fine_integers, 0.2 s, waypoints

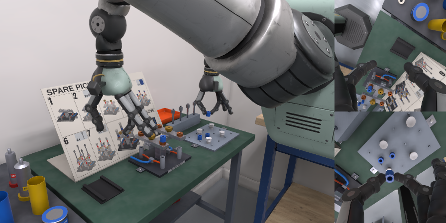R 461 -222 132, 1 -1 -100, -60 -80 0, 12, tips 0 -17 144, 23 79 145, 0 13 145, -23 85 142. L 423 271 223, 1 1 -100, 90 44 1, 50, tips 0 35 145, 23 -99 133, 0 -33 147, -23 -96 135. Base. Camera -47 613 463, 62 -71 -33, -75 -66 2
46052,-22209,13152,29812,-9857,184,1249,0,-1681,14397,2303,7943,14470,0,1339,14544,-2303,8488,14247,42310,27075,22324,16610,26597,167,4960,0,3460,14485,2303,-9871,13259,0,-3270,14666,-2303,-9562,13513,0,0,0

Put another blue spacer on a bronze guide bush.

45813,-17127,14578,29839,-9856,129,0,0,-959,14141,2303,7889,14497,0,377,14168,-2303,8476,14194,42286,27107,22302,16607,26590,152,5037,0,3500,14489,2303,-10356,12789,0,-3324,14679,-2303,-9957,13156,2,-13,-4
